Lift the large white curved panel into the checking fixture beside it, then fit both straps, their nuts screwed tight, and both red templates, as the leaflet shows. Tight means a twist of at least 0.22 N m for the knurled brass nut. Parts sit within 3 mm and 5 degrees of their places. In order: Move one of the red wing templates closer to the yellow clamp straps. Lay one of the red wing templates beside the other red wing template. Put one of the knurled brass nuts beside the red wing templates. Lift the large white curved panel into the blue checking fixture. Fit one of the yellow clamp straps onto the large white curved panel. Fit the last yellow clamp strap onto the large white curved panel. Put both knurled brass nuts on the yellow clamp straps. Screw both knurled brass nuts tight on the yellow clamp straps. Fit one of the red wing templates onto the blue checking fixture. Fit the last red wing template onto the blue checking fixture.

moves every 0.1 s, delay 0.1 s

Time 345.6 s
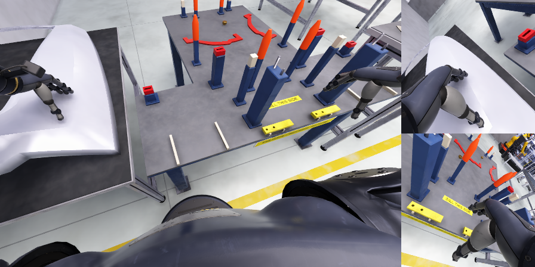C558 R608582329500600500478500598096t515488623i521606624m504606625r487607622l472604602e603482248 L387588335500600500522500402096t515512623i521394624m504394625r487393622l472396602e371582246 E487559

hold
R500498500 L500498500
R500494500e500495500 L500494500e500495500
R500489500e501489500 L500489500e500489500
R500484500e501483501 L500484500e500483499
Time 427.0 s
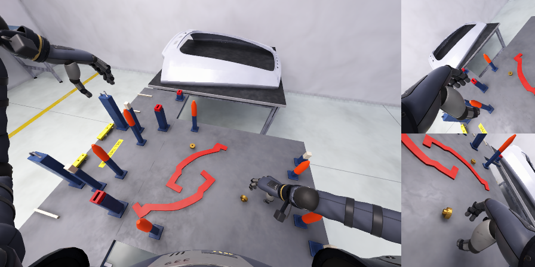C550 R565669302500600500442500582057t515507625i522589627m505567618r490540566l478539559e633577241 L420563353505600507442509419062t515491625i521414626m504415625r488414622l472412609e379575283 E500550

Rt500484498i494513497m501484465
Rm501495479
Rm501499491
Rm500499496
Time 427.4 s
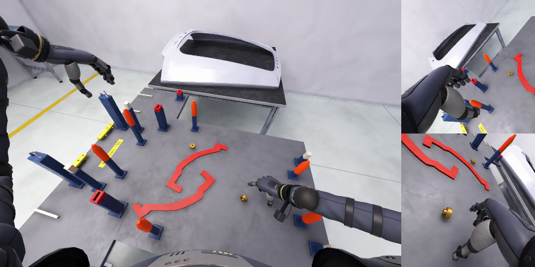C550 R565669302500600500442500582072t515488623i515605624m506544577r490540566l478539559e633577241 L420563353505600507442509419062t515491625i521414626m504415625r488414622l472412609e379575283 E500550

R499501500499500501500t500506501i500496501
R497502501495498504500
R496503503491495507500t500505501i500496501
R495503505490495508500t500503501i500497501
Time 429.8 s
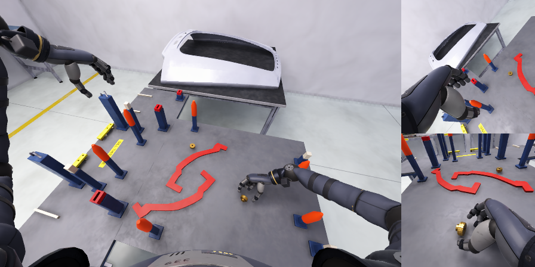C550 R553678304460575448421500561034t515513624i515580625m506543574r490540566l478539559e619595259 L420563353505600507442509419062t515491625i521414626m504415625r488414622l472412609e379575283 E500550

R497506495
hold
hold
Rt500504500i500497500
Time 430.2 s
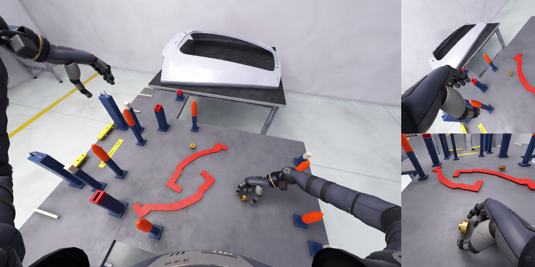C550 R552680302460576448421500561034t515513624i515580625m506543574r490540566l478539559e619596259 L420563353505600507442509419062t515491625i521414626m504415625r488414622l472412609e379575283 E500550

Rt500505500i500495500
Rt500505500i500495500
Rt500504500i500495500
Rt500504500i500495500
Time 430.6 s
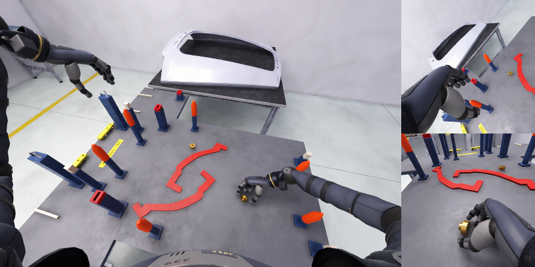C550 R552680302460576448421500561026t515518624i515575625m506543574r490540566l478539559e619596259 L420563353505600507442509419062t515491625i521414626m504415625r488414622l472412609e379575283 E500550

Rt500504500i500495500
Rt500504500i500495500
Rt500504500i500495500
Rt500504500i500495500
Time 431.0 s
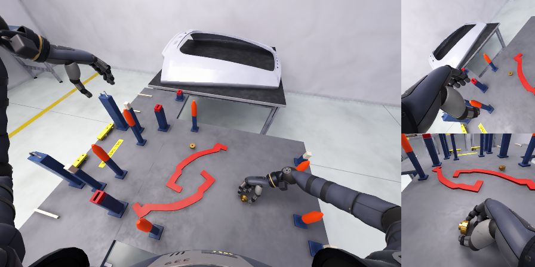C550 R552680302460576448421500561019t515523624i515570626m506543574r490540566l478539559e619596259 L420563353505600507442509419062t515491625i521414626m504415625r488414622l472412609e379575283 E500550

Rt500504500i499500500
Rt500503499i500496499
R500500500t500509498i501489497m500500498r500501498l501501499
Rt501515496i502483495m501500497r500500497l501500497
Rt501516496i502482495r500500497
Rt501517496m500500497r500500497l501500497
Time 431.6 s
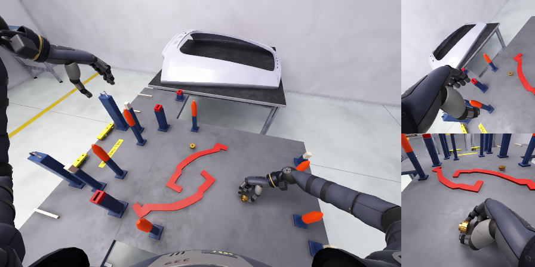C550 R552680302460576448421500561016t515525624i515568625m507543571r490540563l479539557e619596259 L420563353505600507442509419062t515491625i521414626m504415625r488414622l472412609e379575283 E500550

Rm500500497r500500497
Rm500500497r500500497l500501498
R500497500m500500497r500500497l500500498
R500493500
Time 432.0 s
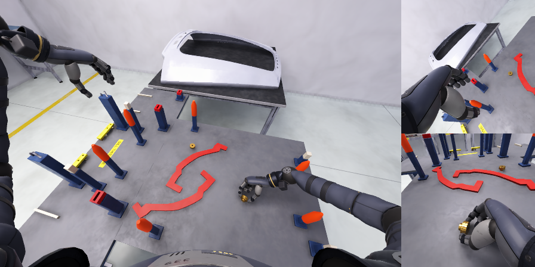C550 R552679302460576448421500561016t515525624i515567625m507543568r490540560l479540554e619596259 L420563353505600507442509419062t515491625i521414626m504415625r488414622l472412609e379575283 E500550

R500490500m500500497r500501497l500501498
R500489500
R500489500m500500497l500501498
R500490500
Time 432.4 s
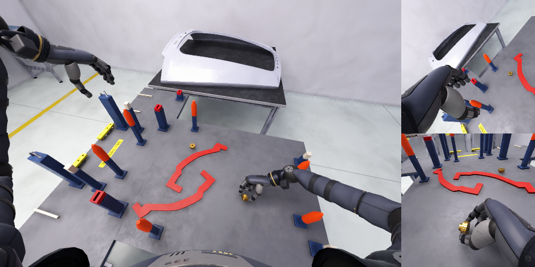C550 R552675302460576448421500561016t515525624i515567625m507543565r490541557l479541552e621593258 L420563353505600507442508419062t515491625i521414626m504415625r488414622l472412609e379575283 E500550

Rm500501498r499501499l500501499
R500498500
hold
Rm500501500r500502499
R500499500500499501500
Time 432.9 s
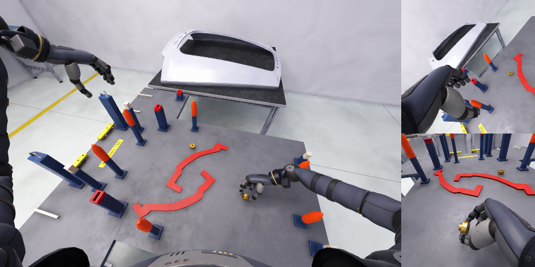C550 R552673302460576448421500561016t515525624i515567625m507545563r490542556l478542551e622593258 L420563353505600507442508419062t515491625i521414626m504415625r488414622l472412609e379575283 E500550

R497494500502499501500
R491489500505498501500
R478490500510496502500e501497501
R464494500516494503500e496504503
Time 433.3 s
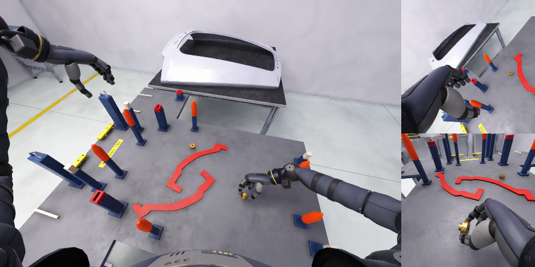C550 R547670302460579453419494558016t515525624i515567625m507545563r490543556l478542551e622592258 L420563353505600507442508419062t515491625i521414626m504415625r488414622l472412609e379575283 E500550

R457497500519493504500e493511502
R457498501520493504500e490514502
R458499501520493503500e488514504
R458499500520493502500
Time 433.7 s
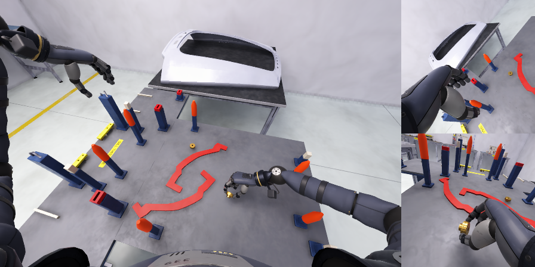C550 R528670304460588473414475544016t515525624i515567625m507545563r490543556l478542551e618597259 L420563353505600507442508419062t515491625i521414626m504415625r488414622l472412609e379575283 E500550

R458500499519492501500
R458500500519492501500
R458500501520492501500
R458500500520492500500e481511516
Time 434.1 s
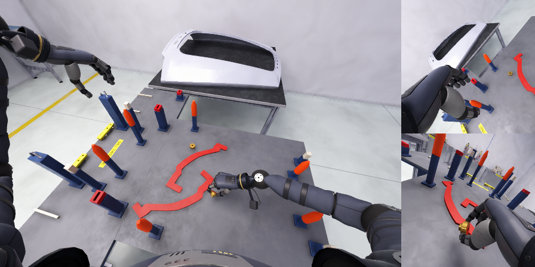C550 R510670305461592495410463524016t515525624i515567625m507545563r490543556l478542551e611604263 L420563353505600507442508419062t515491625i521414626m504415625r488414622l472412609e379575283 E500550

R459500500520492499500e480508520
R459500500519492498500e477510518
R458500500519492498500e473515511
R458500500519492497500e470521503
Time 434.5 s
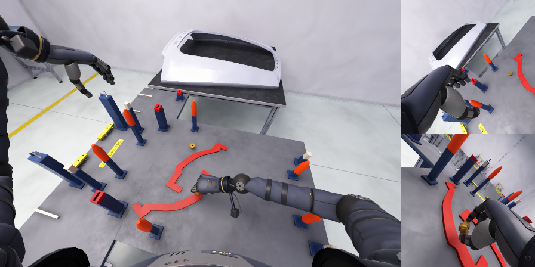C550 R491671306463591518407462501016t515525624i515567625m507545563r490543556l478542551e600609271 L420563353505600507442508419062t515491625i521414626m504415625r488414622l472412609e379575283 E500550

R458500500519492496500
R459500500520492496500
R459501501520493495500
R459501501520493495500
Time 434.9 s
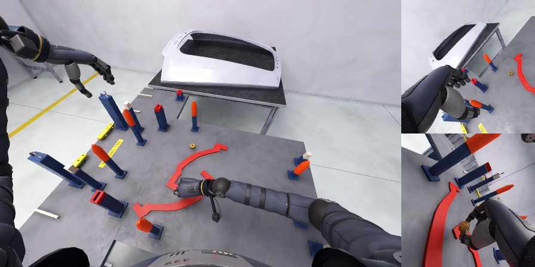C550 R473671307466585539406471480016t515525624i515567625m507545563r490543556l478542551e585619269 L420563353505600507442508419062t515491625i521414626m504415625r488414622l472412609e379575283 E500550

R458501500519493494500
R458501500519493493500
R457502500519493493500
R458505500519494493500
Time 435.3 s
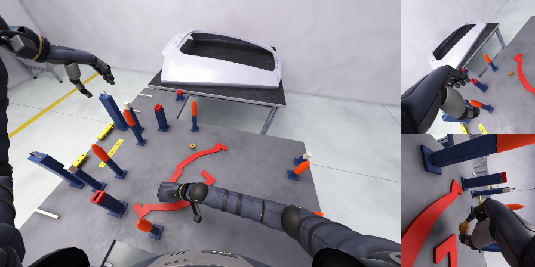C550 R455671309468575559407489464016t515525624i515567625m507545563r490543556l478542551e566625267 L420563353505600507442508419062t515491625i521414626m504415625r488414622l472412609e379575283 E500550

R470510500514496495500
R484515499508498497500
R495512499504499499500
hold
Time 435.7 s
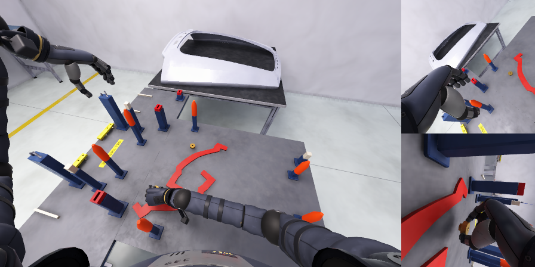C550 R446676309470567568408500460016t515525624i515567625m507545563r490543556l478542551e556627265 L420563353505600507442509419062t515491625i521414626m504415625r488414622l472412609e379575283 E500550

R501500500
hold
R500501500
R500505500
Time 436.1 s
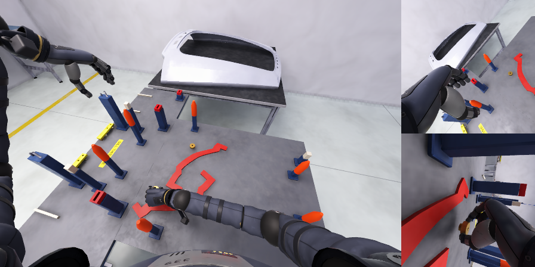C550 R446676309470567568409500460016t515525624i515567625m507545563r490543556l478542551e556627265 L420563353505600507442509419062t515491625i521414626m504415625r488414622l472412609e379575283 E500550

R500510500
R500510500
R500507500
R500503499t500517495
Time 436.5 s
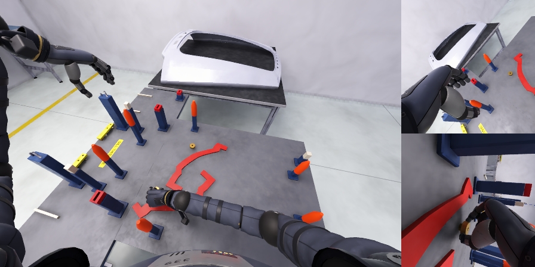C550 R445680309470567568409499460016t515525624i515567625m507545563r490543556l478542551e555627264 L420563353505600507442508419062t515491625i521414626m504415625r488414622l472412609e379575283 E500550

R501501499
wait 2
Rt501513497i502487497
Rt500505499i501495499
Rt500499500i500501500
Rt500498500i500502500
Rt500497500i500503500
Rt500496500i500503500
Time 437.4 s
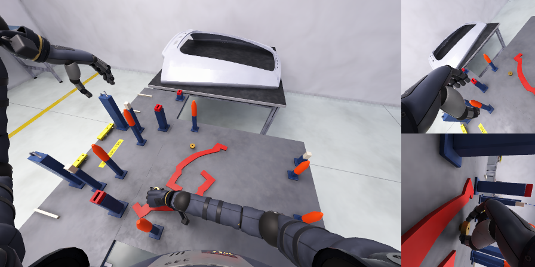C550 R446680309470567568409499460020t514523624i515570625m507545563r490543556l478542551e555627264 L420563353505600507442509419062t515491625i521414626m504415625r488414622l472412609e379575283 E500550

Rt500490500i500510500m500499505r500499502l500499501
Rt501491500m500498507r500498506l501498505
Rm500498507r500498504l500499504
Rm500500506r500497504l501498504
